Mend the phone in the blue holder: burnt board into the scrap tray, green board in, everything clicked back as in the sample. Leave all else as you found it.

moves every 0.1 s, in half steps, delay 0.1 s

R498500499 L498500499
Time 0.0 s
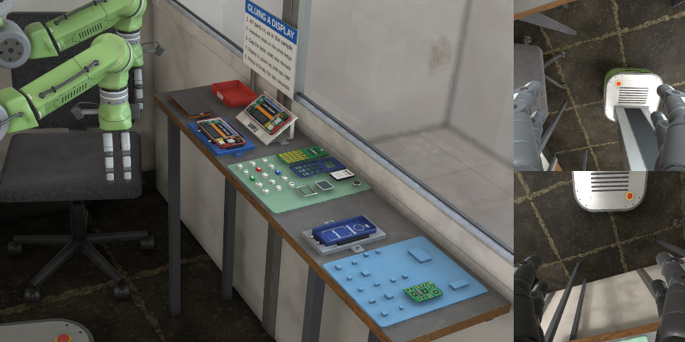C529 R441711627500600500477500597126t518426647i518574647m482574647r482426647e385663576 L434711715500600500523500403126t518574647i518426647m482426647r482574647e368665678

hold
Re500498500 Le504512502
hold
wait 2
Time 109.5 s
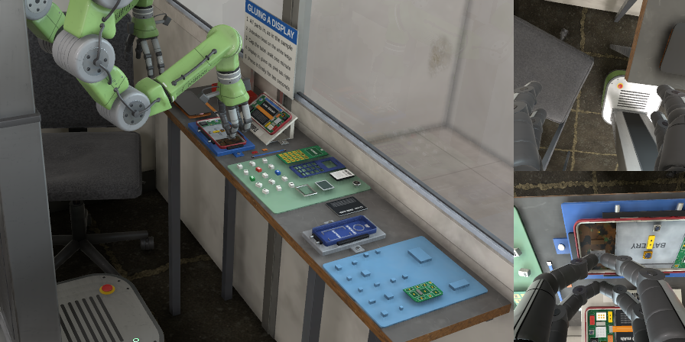C529 R505727706515599508451500587002t518492647i518509647m482505645r482495645e441688651 L432719791500600500559500419126t518574647i518426647m482426647r482574647e387681733

R484496504t500514493i500481490m500487493r500513493
R472494513t500512494i500483491m500488494r500512494
R462498521i500484492m500489494r500511494
R455502524t500511495i500485493m500490495r500510495
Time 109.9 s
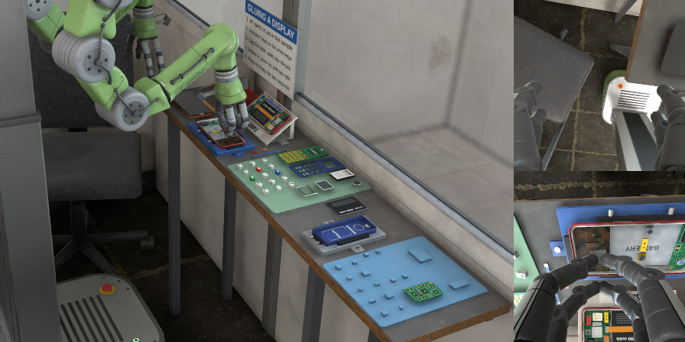C529 R501726708515598508452501588002t518492647i518510648m482506646r482495646e439688651 L432719790500600500559500419126t518574647i518426647m482426647r482574647e387681733

R464512518t500510495i500486493m500491495r500509495
R481520512t500510496m500491496r500509496
R491518504502500500500t500510495i500485493m500490495r500510495
R496510499
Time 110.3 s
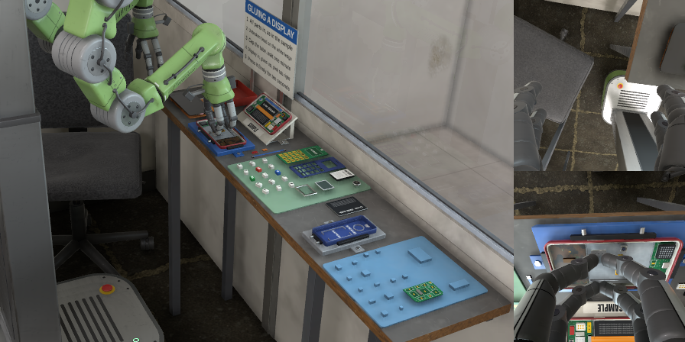C529 R495729711515599508452501588002t518492647i518510648m482506645r482494645e438689650 L432719791500600500559500419126t518574647i518426647m482426647r482574647e387681733

Rt500506497i500490495m500494497r500506497
Rt500500499i500497498m500502500r500498500
Rt500495500i500503499m500507501r500493501
Rt500495500i500504500m500507501r500493501
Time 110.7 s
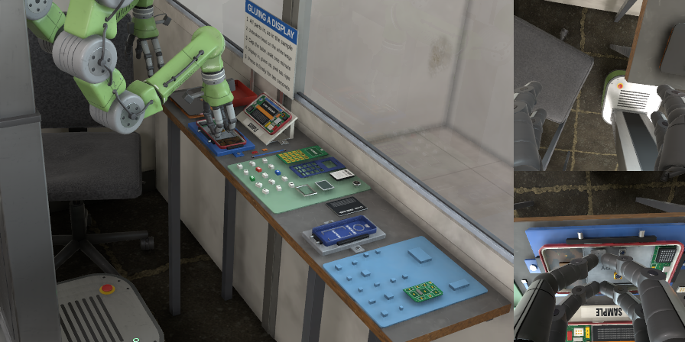C529 R495730711515598508452500588002t518492647i518510647m482506645r482494645e438690649 L432719791500600500559500419126t518574647i518426647m482426647r482574647e387681733

Rt500495500i500505500
Rt500498500i500502500
R500496498
R501484496500500498500
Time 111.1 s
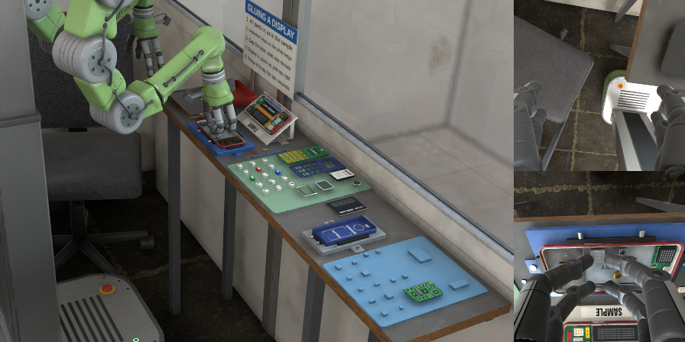C529 R495730711515598508452500587011t518486647i518513646m482513646r482487646e438690649 L432719791500600500559500419126t518574647i518426647m482426647r482574647e387681733

R504472491501500496500i500501500m500501500r500499500
R516476477503500495500
R525488465506500491500
R525498465504500491500
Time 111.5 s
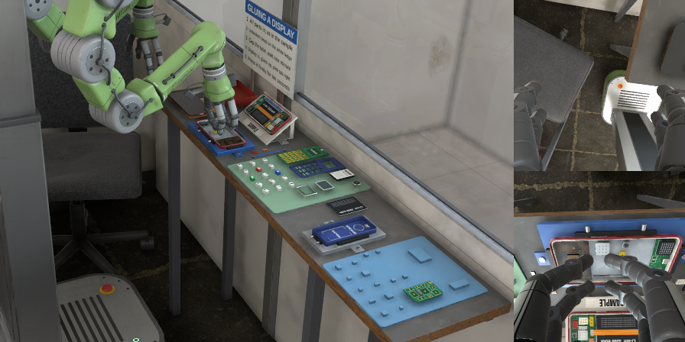C529 R497726709518598510452500587012t518486647i518514646m482514646r482486646e437689648 L432719791500600500559500419126t518574647i518426647m482426647r482574647e387681733

R520502472504500493500
R510502484501500494500
hold
hold
